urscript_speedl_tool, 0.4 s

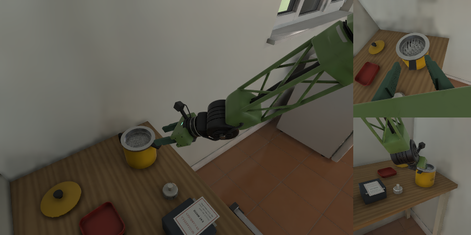R -54 492 472, -76 57 29, 36 0 93, 59. Base. Camera 660, 0 65 76, 100 -1 0

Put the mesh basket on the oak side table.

speedl(in_tool([-0.003, 0.006, -0.003, 0.00, 0.00, 0.00]), a=5)
rq_move(110)
set_base([0.000, 0.000, 0.000])
